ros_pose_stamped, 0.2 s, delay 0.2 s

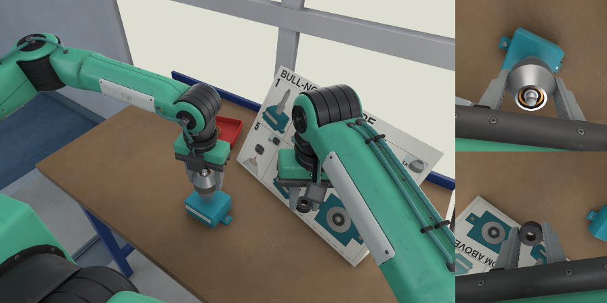R 407 -444 1014, 0 -1 -100, -31 95 -1, 29. L 448 -217 939, 0 0 -100, 0 -100 0, 57. Base. Camera 47 -446 1480, 66 28 -70, 37 -93 -2
right_pose: {position: {x: 0.4069, y: -0.4441, z: 1.0142}, orientation: {x: -0.158, y: 0.987, z: -0.004, w: 0.000}}
right_gripper: {position: 0.0288}
left_pose: {position: {x: 0.4480, y: -0.2174, z: 0.9390}, orientation: {x: -1.000, y: 0.000, z: 0.001, w: 0.002}}
left_gripper: {position: 0.0571}
base: {forward: 0.0000, left: 0.0000, turn_left: 0.000}

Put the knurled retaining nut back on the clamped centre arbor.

right_pose: {position: {x: 0.4068, y: -0.4439, z: 1.0145}, orientation: {x: -0.158, y: 0.987, z: -0.004, w: 0.000}}
right_gripper: {position: 0.0189}
left_pose: {position: {x: 0.4478, y: -0.2171, z: 0.9337}, orientation: {x: -1.000, y: 0.000, z: 0.000, w: 0.002}}
left_gripper: {position: 0.0471}
base: {forward: 0.0000, left: 0.0001, turn_left: 0.000}
